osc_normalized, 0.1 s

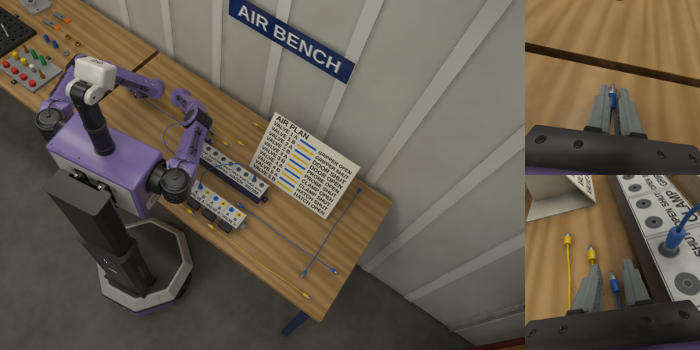R 498 -134 50, -21 -79 -57, -97 26 0, 30. L 558 330 39, 11 81 -57, 99 -14 0, 13. Base. Camera -434 -659 1657, 47 12 -87, 43 -90 11

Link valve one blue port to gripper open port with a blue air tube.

[0.003, 0.002, -0.046, 0.000, 0.002, 0.007, 0.37, 0.000, 0.000, 0.000, 0.000, 0.000, 0.000, 1.00, 0.000, 0.000, 0.000]
